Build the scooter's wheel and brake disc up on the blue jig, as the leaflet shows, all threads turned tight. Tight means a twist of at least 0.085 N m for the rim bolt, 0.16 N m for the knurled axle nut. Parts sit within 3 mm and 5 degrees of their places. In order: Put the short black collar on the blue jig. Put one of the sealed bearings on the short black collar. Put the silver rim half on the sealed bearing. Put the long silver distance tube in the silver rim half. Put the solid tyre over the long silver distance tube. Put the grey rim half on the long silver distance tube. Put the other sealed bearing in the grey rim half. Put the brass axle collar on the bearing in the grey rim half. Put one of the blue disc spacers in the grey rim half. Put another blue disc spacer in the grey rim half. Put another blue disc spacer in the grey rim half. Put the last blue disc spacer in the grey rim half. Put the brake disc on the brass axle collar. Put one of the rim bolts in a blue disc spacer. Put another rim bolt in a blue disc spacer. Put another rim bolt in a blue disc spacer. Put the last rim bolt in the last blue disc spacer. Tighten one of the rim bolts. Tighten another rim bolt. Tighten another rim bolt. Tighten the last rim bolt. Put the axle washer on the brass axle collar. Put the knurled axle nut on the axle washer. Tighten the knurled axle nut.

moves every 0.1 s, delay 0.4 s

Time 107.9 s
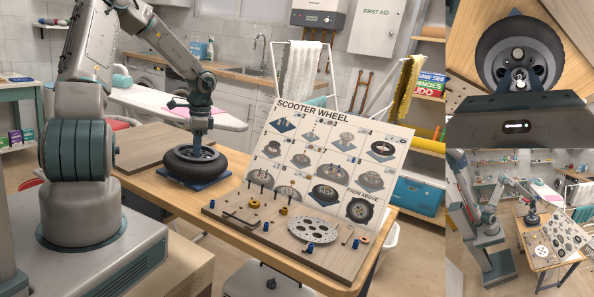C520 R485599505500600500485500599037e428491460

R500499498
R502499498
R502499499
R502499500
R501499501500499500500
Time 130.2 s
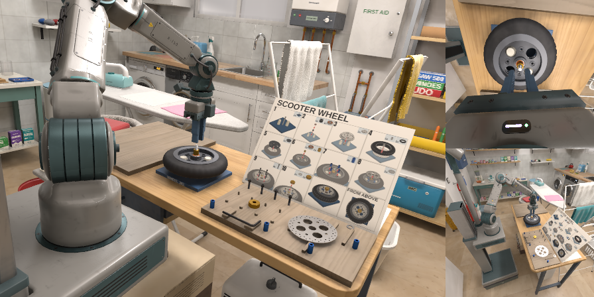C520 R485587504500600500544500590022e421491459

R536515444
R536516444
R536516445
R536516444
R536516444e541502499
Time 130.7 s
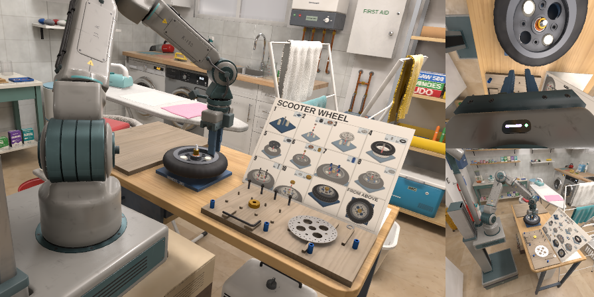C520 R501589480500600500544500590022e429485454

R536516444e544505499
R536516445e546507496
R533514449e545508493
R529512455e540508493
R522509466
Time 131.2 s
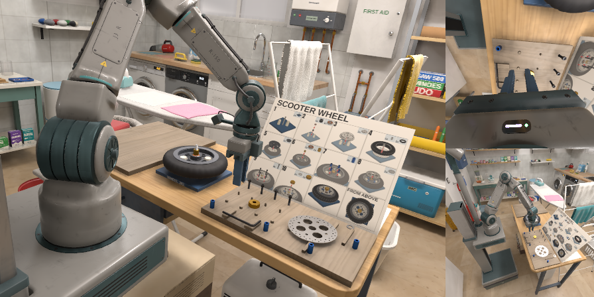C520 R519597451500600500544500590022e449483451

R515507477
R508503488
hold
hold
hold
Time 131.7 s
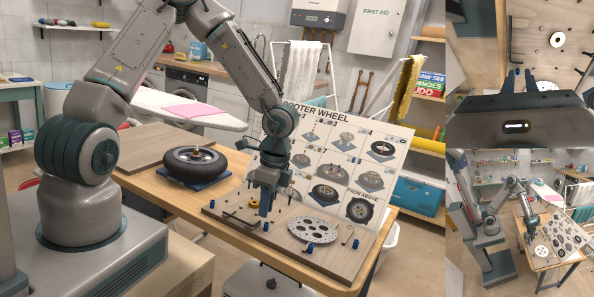C520 R534604429500600500544500590022e470487448

hold
R499507501
R498513502
R498516501
R499514501
R500509500
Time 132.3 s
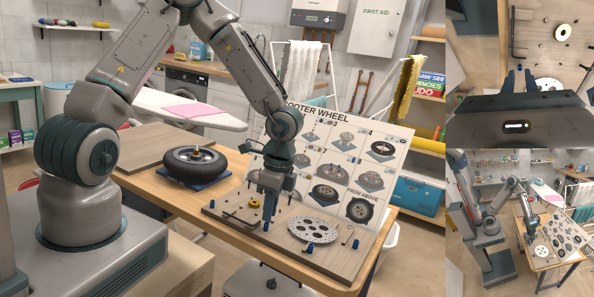C520 R535604427500600500544500590022e473487447

R500504500
R500501500
hold
hold
R500500500500500501478
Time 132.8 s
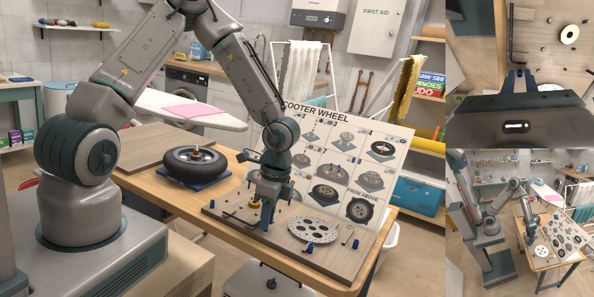C520 R534611427500600500544500590022e476490449

hold
R500500500500500500500
hold
hold
hold
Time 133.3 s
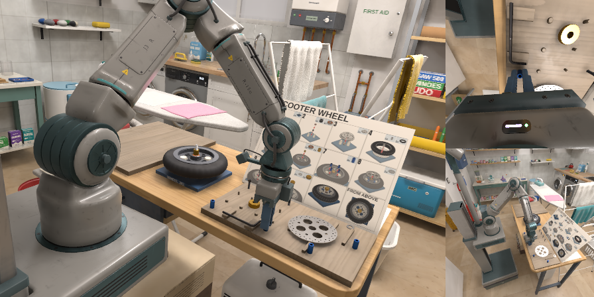C520 R534611427500600500544500590011e476491449

R499490501500497500500
R497479503500492500500
R489470513500487500500
R480469525500484500500
R470473538500482500500e456482495
R464480545500482500500
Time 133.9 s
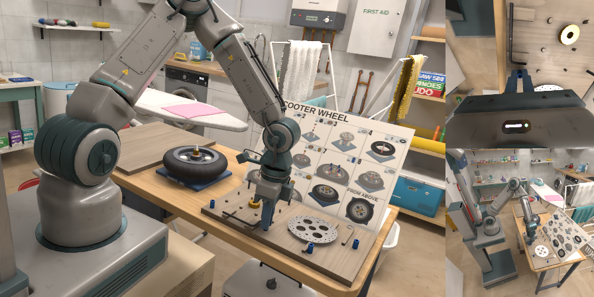C520 R534610428500600500543500590011e476490448

R461486549500482500500
R461491550500482501500
R460495550500481501500
R460498551500481500500e470499502
R459499551500482500500e472502505
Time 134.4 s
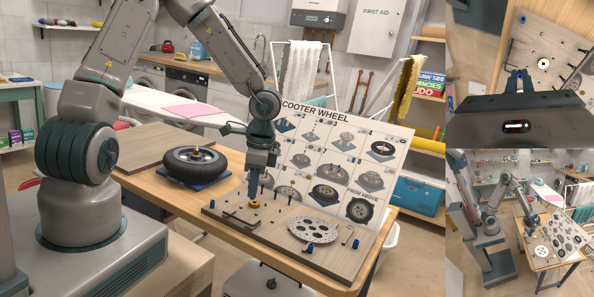C520 R523596442500600500516500599011e457480445

R460500551500482500500e476504506
R460502551500482501500e479505507
R461503550501482501500e481507509
R464503546501482500500
R469503539500482500500
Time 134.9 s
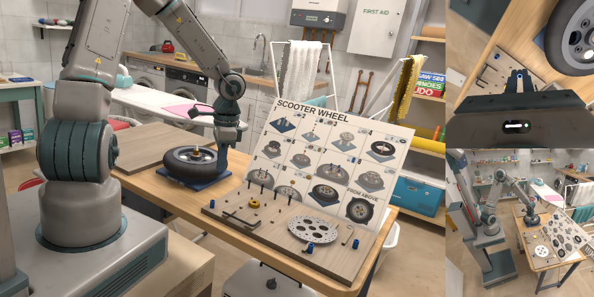C520 R502593468500600500483501599011e440478445

R476503529500485500500
R484502520501489501500
R492501510
R498500503500498500500
R500500500500500500500
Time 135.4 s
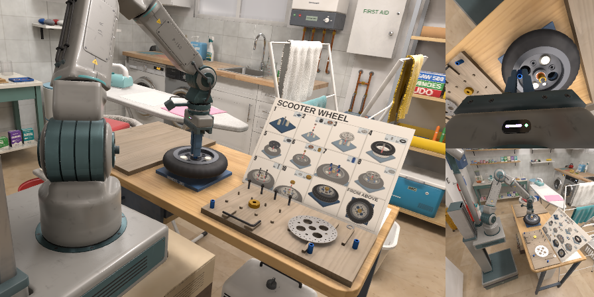C520 R483595492500600499453501588011e430481449

hold
R501501499500500501500
R501504500497500505500
R501509500494500509500
R501511500492500511500
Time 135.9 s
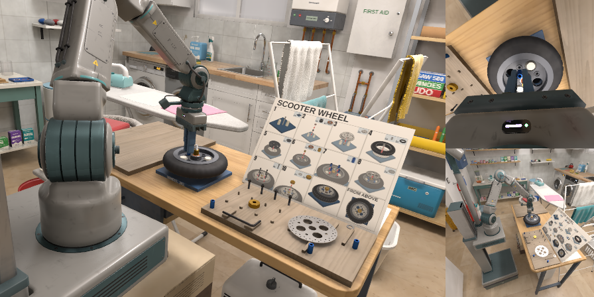C520 R479595498500600500444500583011e429482450

R501509500492500511500
R500506500494500509500
R500505500497500505500
R500503500
R502501500
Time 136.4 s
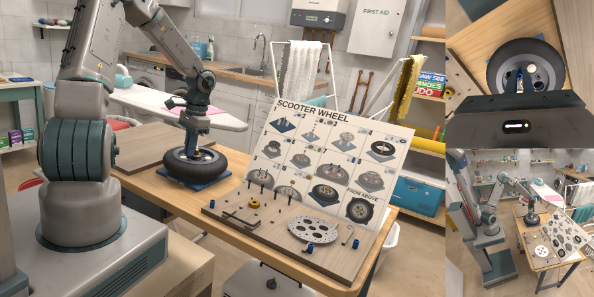C520 R479598498490599493444500583011e434486456

R502500501501500499500
R502501501502500497500
R501501501505500493500
R500501500507500489500
R499501499508500488500e480490487
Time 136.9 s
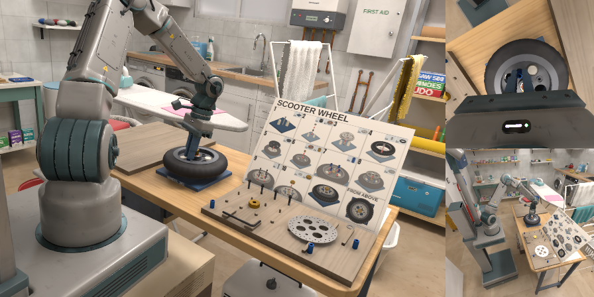C520 R480600498482597487444500583011e438490460

R499502499507500490500
R499502499504500494500
hold
hold
R500501500500500500510
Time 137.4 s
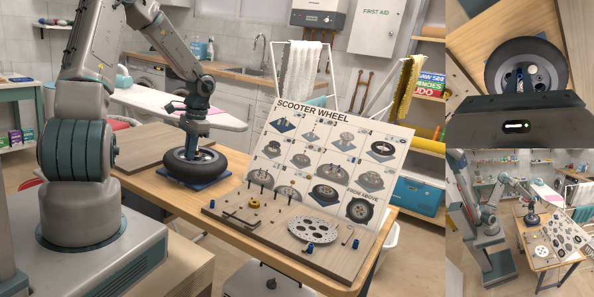C520 R480601498495600496444500583011e432486456

R500502499500500500507
hold
R500500500
R499498500
R500491500
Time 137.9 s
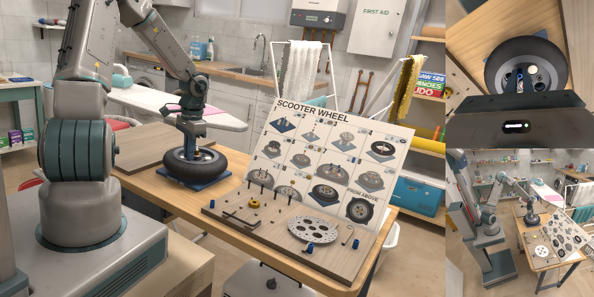C520 R479601498500600500444500583011e430485454

R501483499500501500500
R503481492500504500500
R507485483500509500504
R513493469500515500500
R519501458500520500500
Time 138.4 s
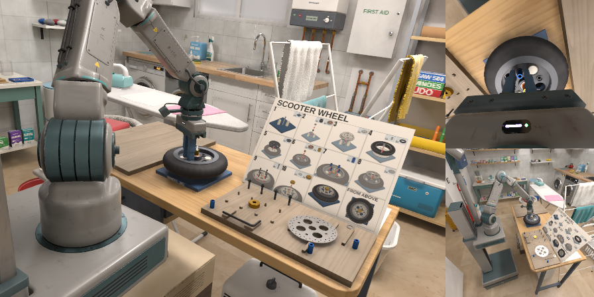C520 R479600498500600500444500583018e430484453

R523508449500522500500
R524513445499522500500e514495494
R524515443499521500500e517497497
R523515445500521500500e520499499
R522513450500522500500
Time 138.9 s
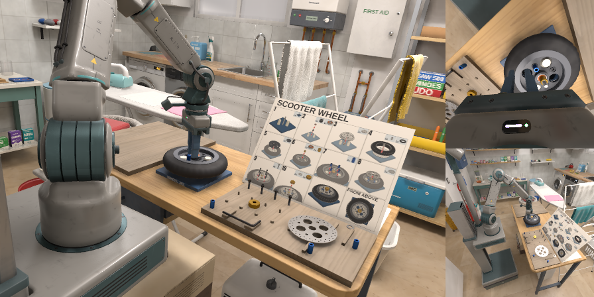C520 R484595486500600500462500592022e431479446

R519512456500522500500
R514509468499517500500
R509506478499512500500
R505503489500507500500
hold
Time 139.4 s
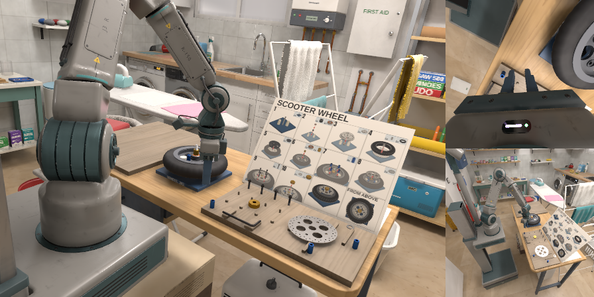C520 R496602458500600500500500600022e440477444

hold
hold
R500506501
R501513501
R501516501
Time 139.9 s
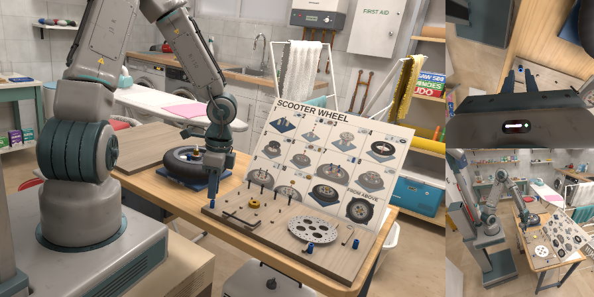C520 R501605448500600500519500598022e446478444

R500514501
R499509500
R500504500
hold
hold
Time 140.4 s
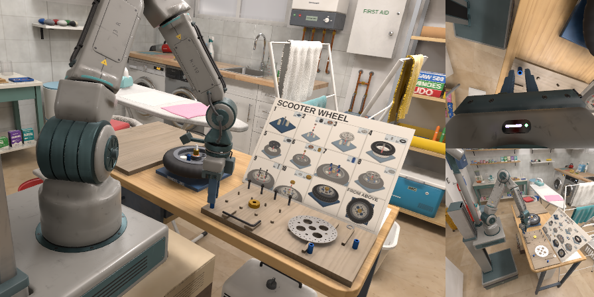C520 R501609448500600500519500598022e449480447

R500500500500500500478
hold
hold
hold
hold
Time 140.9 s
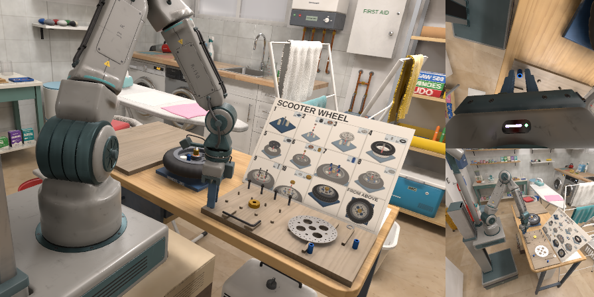C520 R501611448500600500519500598022e450481448

hold
R500489501
R499477504500501500500
R496467516e470490489
R494465531499502500500
R492470549499502500500
R490479560500503500500
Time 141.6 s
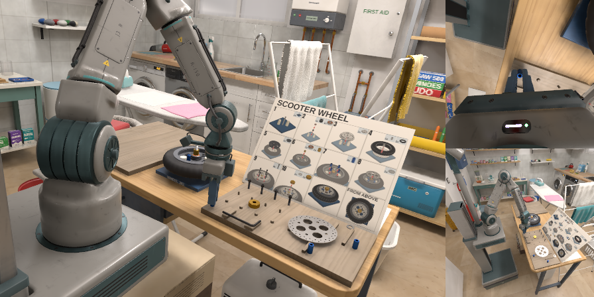C520 R501608449500600500519500598011e449480447

R489490566500503500500
R488497567500502500500
R488501563500502500500
R490503554501502500500e489522524
R493504541501502500500
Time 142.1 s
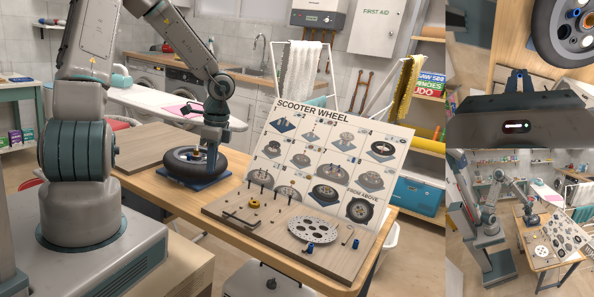C520 R497594470500600500523500597011e434479446

R495503528
R498502514
R499501504
hold
hold
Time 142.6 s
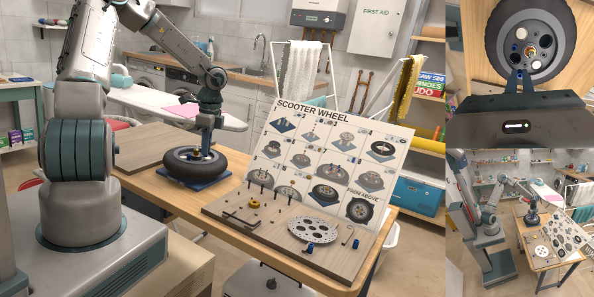C520 R492595497500600499527501596011e428490459

R501505501502500505500
R501510501503500511500
R502511500504500514500
R501509500504500514500
R500506500503500510500
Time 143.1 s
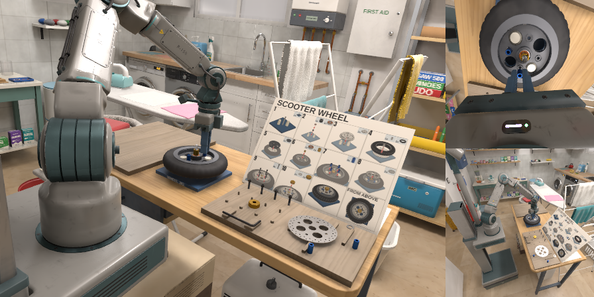C520 R492595500500600500527500596011e428491461

R500505500502500505500
R501503500501500502500
R502504500
R502504499499500498500
R503504499498500495500
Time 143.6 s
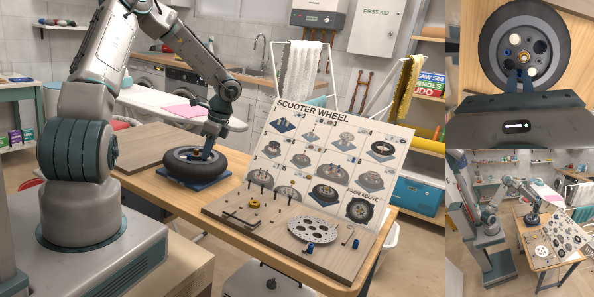C520 R492600500479598506527500596011e440493462

R502503500497501491500
R500504500496501487500
R499505500496500486500
R498505501496500487500
hold
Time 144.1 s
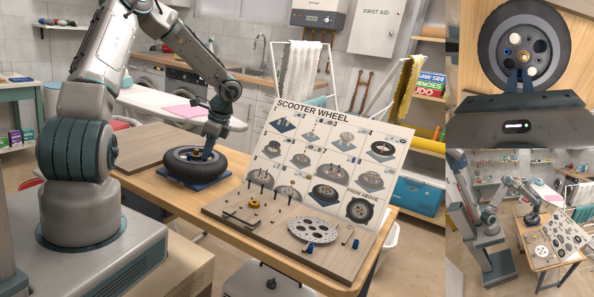C520 R493600500481598505527500596011e441493462

R499505501499500497500
hold
hold
R499503500500496500500e499502502
R500502501500492500500
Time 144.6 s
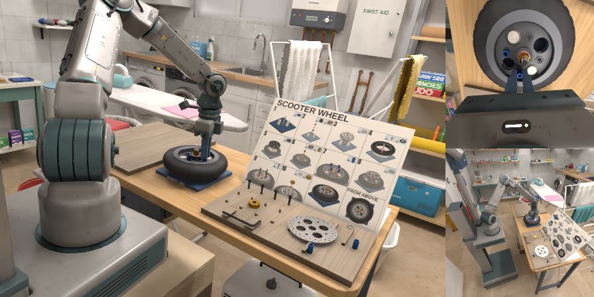C520 R492600500500600500528500596011e430493463

R499501501499491500500
R499501501500492500500
R499502500500494500500
hold
R499502499
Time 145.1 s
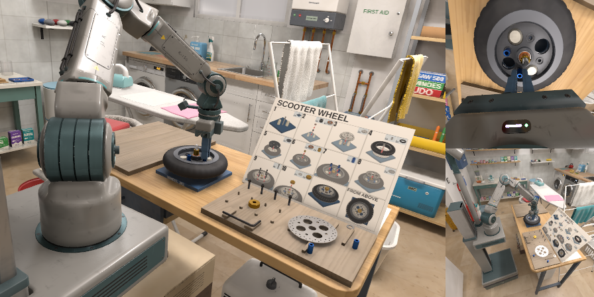C520 R492600500500600500521500598011e429493463

R499502499500501500500
R499502499500504500500
R500502499499506501500
R500502500499508501500
R500502500500509500500
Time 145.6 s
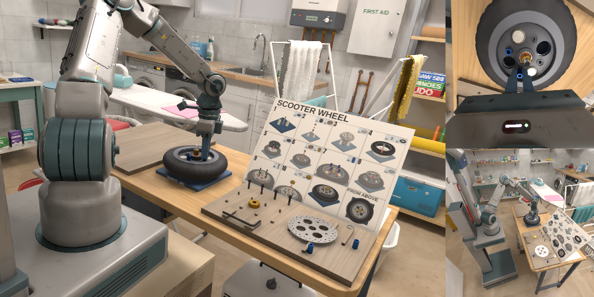C520 R492600500500600500515500599011e430493462

R500502501500510499500
R499502501500510500500
R499502501499509500500
R498502500500508500500
R498502499500506500500
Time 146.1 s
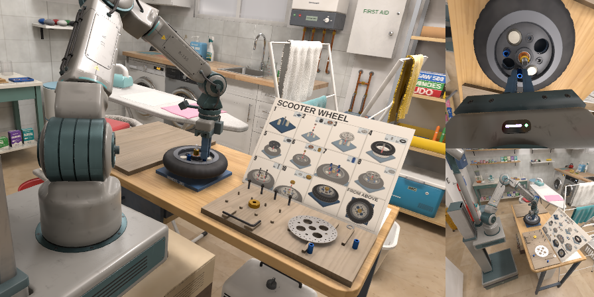C520 R492600500500600500527500596011e429493463

R499503498
R500503498
R501502498499498500500
R501502499499496500500
R501503500499494500500
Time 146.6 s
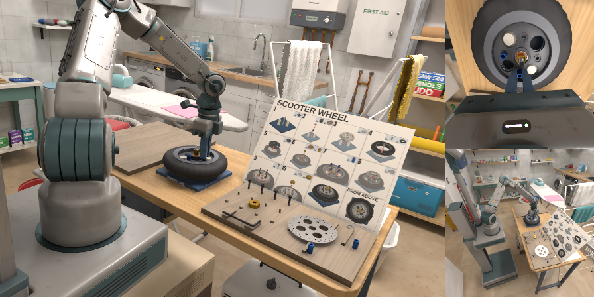C520 R492600500500600501540500592011e428494463

R501503501500492500500
R500503501500491500500
hold
R499504500
R499505500500499499500
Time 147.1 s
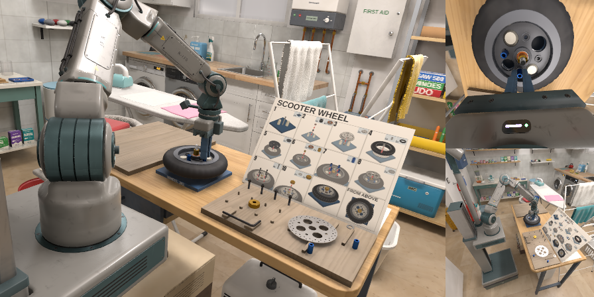C520 R492600500500600500534500594011e429494463

hold
R499505500
hold
hold
R499496500
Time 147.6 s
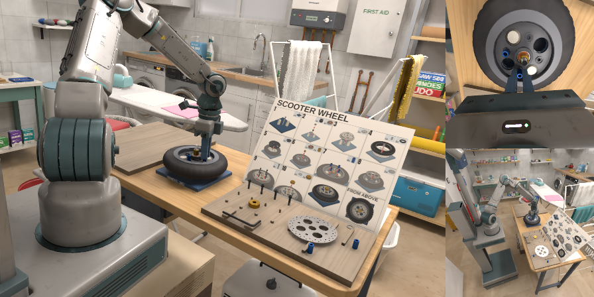C520 R492600500500600501527499596011e429493463

R499488500e495497496
R500485500
R500489500
R500495500
hold
hold
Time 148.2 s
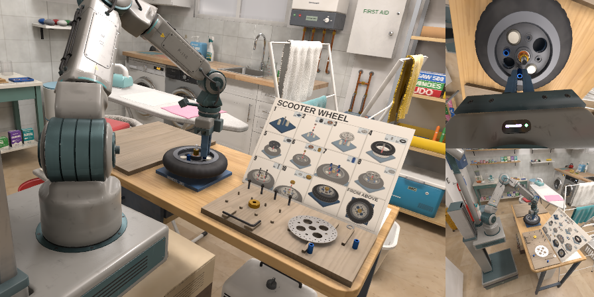C520 R492597500500600500527500596011e428493462

hold
R500495500
R500491500
R501496499
R501506498
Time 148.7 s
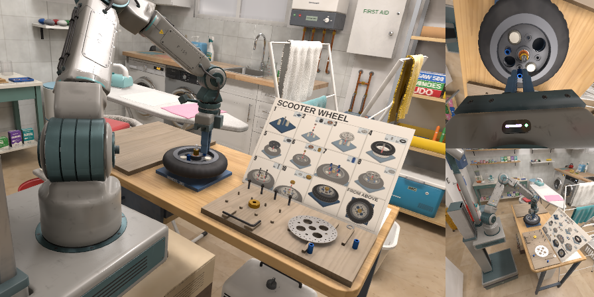C520 R492595500500600500527500596011e428492461

R501508499
hold
R500500500
hold
R500501500
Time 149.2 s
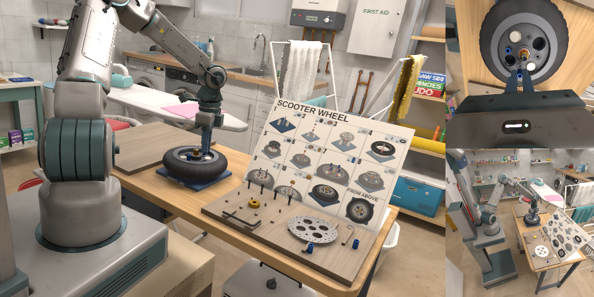C520 R492595499500600500527500596011e428491460

R500505500
R500509500501500502500
R500510500503500506500
R500509500504500510500
R500506500503500509500
R500505500502500506500
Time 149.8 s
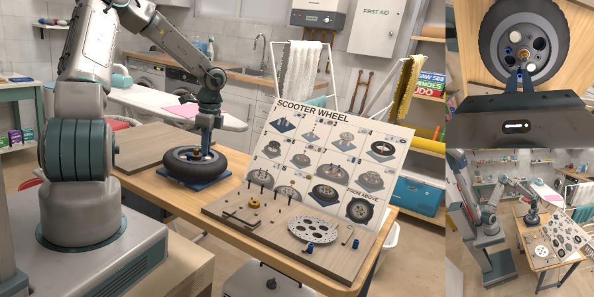C520 R492596500500600500527500596011e428492461

R500503500
R502502499
R503502499499500498500
R503501499498500496500
R501501500497500492500
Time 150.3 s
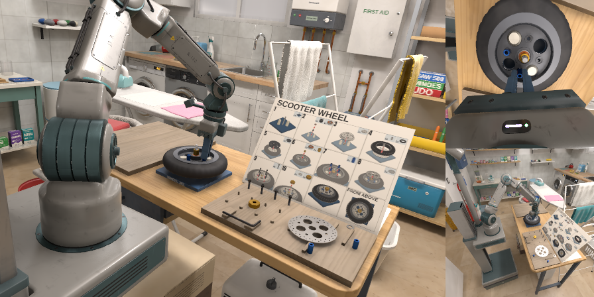C520 R492600500488599505527499596011e436492462

R500500500497500488500
R498501500497500486500
R498502500497500488500
R498502501498500493500
R500501501499500497500
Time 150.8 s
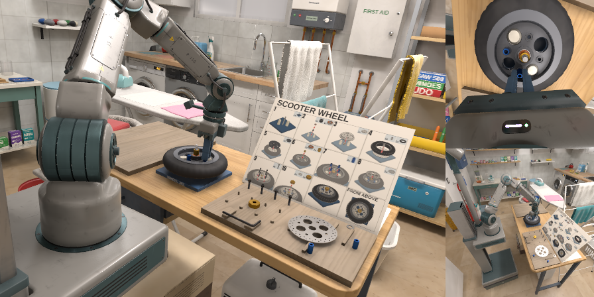C520 R493600499493600503527499596011e434493462

R500501500
hold
R500501500500500500510
R500501500500500500507
hold
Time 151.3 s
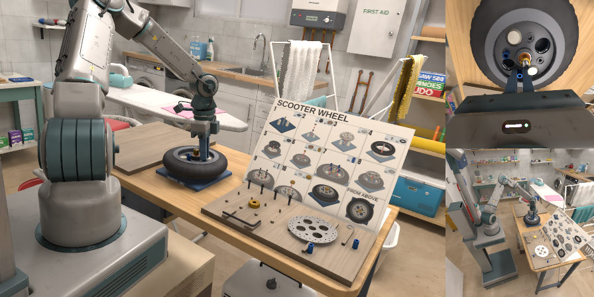C520 R492601500510600499527499596011e424494463

hold
R500498500e498502501
R500491500
R501483498
R508480492500500501500
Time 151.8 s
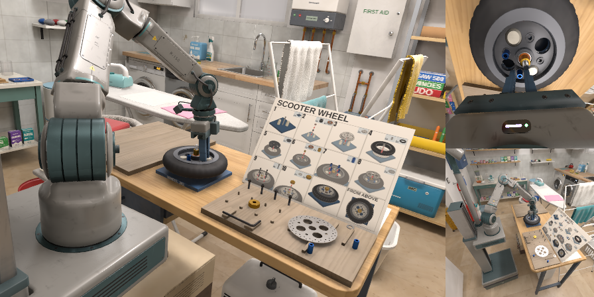C520 R492601500510599499527499596018e424494463

R518483485500500501504
R531491475
R540497466500500501500
R546502460500501502500e535496500
R548504459e538499501
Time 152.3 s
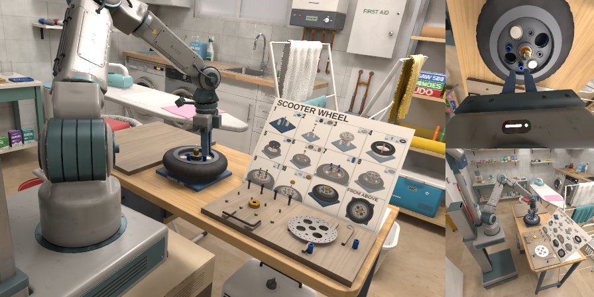C520 R494595497509600499527499596018e423492460

R548507459500500501500e541501501
R548507458500499501500e544502499
R549507458500500501500e545505498
R549507459500500501500e546507496
R549507459500500501500e546509495
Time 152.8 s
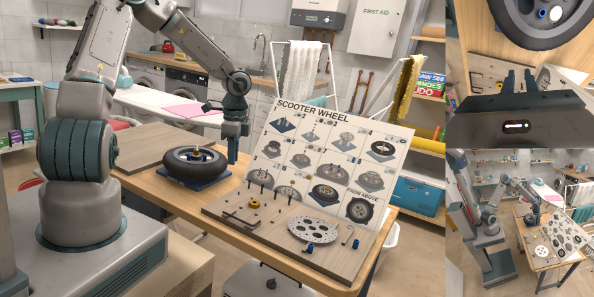C520 R516594479507600499528499596022e439489459

R548506458500500501500e547511493
R548507458500500501500e547513491
R548507458501500501500e548515489
R549507458501500501500
R549506458500500501500
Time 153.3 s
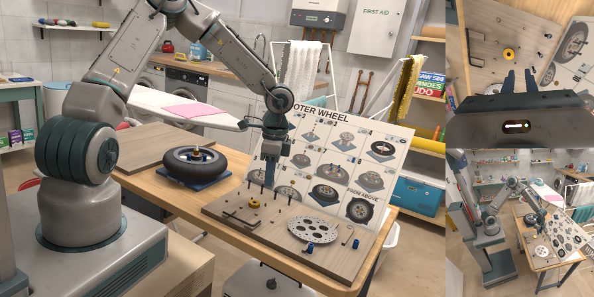C520 R541598458505600499527500596022e462491457

R548507459500500501500
R547507459500500501500
R543507463e541524480
R538505468500500501500e534523481
R528504477e526518484
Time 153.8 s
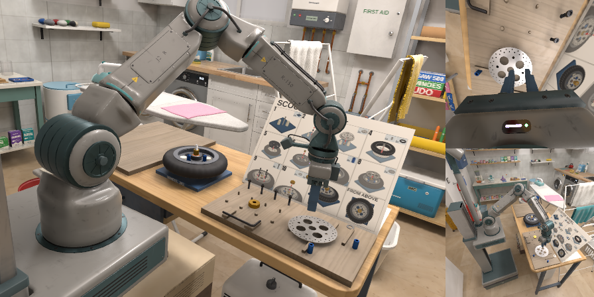C520 R566601436502600499527500596022e487499451

R519503483e517511488
R509501492501500500500e508505494
hold
hold
R500500500
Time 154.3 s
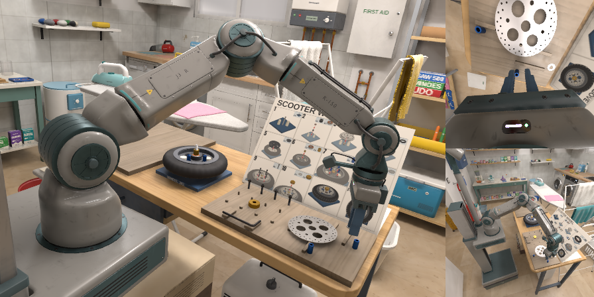C520 R585604420500600499527501596022e506511440

hold
R500502498
R500505497
R500509497
R500512499
R499513500
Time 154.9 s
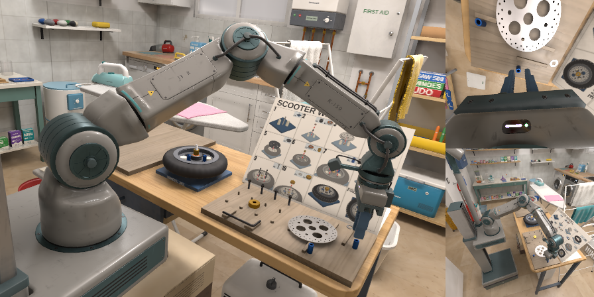C520 R586605418500600500527500596022e508512438

R499511500
R500507500
R500503500
hold
R500500500500501500478
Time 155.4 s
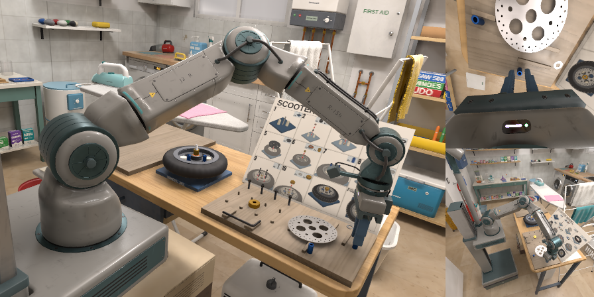C520 R586609417500600500527500596022e510514438

hold
hold
hold
hold
hold
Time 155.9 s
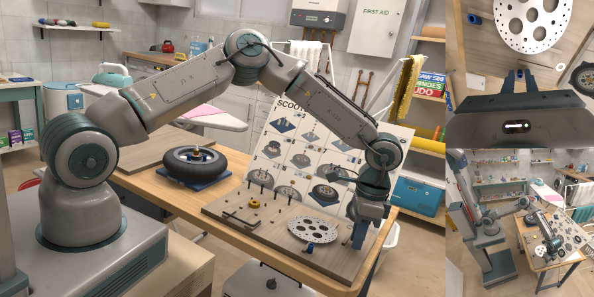C520 R586611417500600500527500596022e510515438

R499489501500497500500
R496478504500495500500
R486469513500492500500
R475467524500490500500
R464471535499489500500e461470518
R457478542499489500500e456472520
R453485546500489500500e455475519
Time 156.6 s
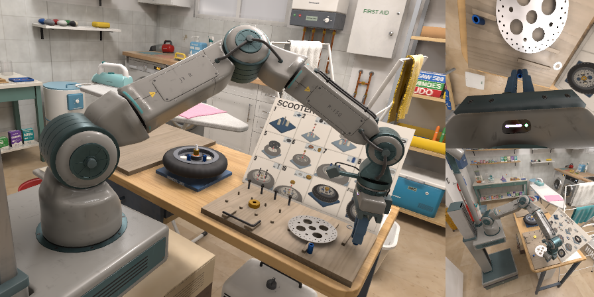C520 R586607418500600500524500597011e509512438

R452489546500489501500
R452493547500489501500
R452496548500489501500
R452498547500489500500
R452499546500489500500e461489509
